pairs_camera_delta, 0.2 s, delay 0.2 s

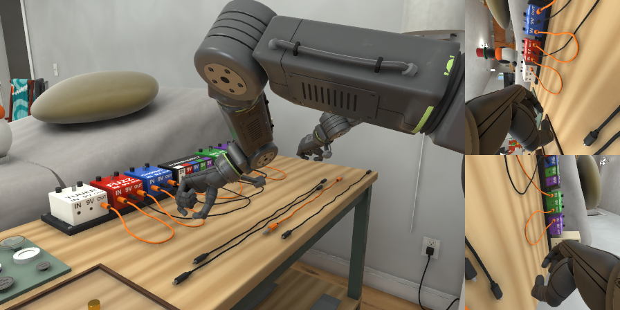R 263 16 1140, 35 61 71, -84 -13 53, 7, tips 14 25 90, 15 54 92, 5 37 62, -8 34 56, -18 33 50. L -91 129 705, -37 87 -32, 82 15 -55, 7, tips 14 -26 90, 15 -54 92, 5 -36 62, -8 -34 56, -18 -33 50. Base. Camera 1135, -1 -97 -25

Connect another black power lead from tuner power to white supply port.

R: position x=-1 y=+1 z=+1 rotation rx=-0.1 ry=+0.0 rz=-0.1 grip=-1 thumb thumb_x=+0 thumb_y=+0 thumb_z=+0 index index_x=+0 index_y=+0 index_z=+0 middle middle_x=+0 middle_y=+0 middle_z=+0 ring ring_x=+0 ring_y=+0 ring_z=+0 little little_x=+0 little_y=+0 little_z=-1 | L: position x=-1 y=+1 z=+1 rotation rx=-0.1 ry=+0.1 rz=-0.2 grip=+1 thumb thumb_x=+0 thumb_y=+0 thumb_z=+0 index index_x=+0 index_y=+0 index_z=+0 middle middle_x=+0 middle_y=+0 middle_z=-1 ring ring_x=+0 ring_y=+0 ring_z=+0 little little_x=+0 little_y=+0 little_z=+0 | base forward=-47 left=-2 turn_left=+0.0
